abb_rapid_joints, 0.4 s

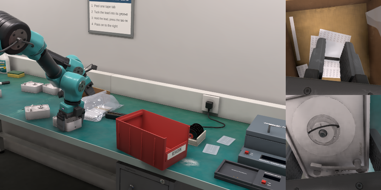R joints -24 69 75 -12 44 107, 693 81 773, -5 17 -98, 96 29 0, 93. L joints 6 70 50 -31 31 14, 917 346 806, 50 2 -87, 4 -100 0, 25. Camera 203 -1135 1324, 56 77 -31, 82 -58 3
T_ROB_R: MoveAbsJ [-23.8,69.1,74.5,-11.9,43.9,106.5], vmax, fine, tool0;
T_ROB_R: g_MoveTo 92.9;
T_ROB_L: MoveAbsJ [5.5,69.7,49.8,-30.7,31.3,13.5], vmax, fine, tool0;
T_ROB_L: g_MoveTo 24.8;

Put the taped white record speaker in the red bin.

T_ROB_R: MoveAbsJ [-23.8,69.1,74.7,-11.9,43.8,106.6], vmax, fine, tool0;
T_ROB_R: g_MoveTo 71.9;
T_ROB_L: MoveAbsJ [5.5,69.9,49.6,-30.7,31.3,13.5], vmax, fine, tool0;
T_ROB_L: g_MoveTo 44.8;
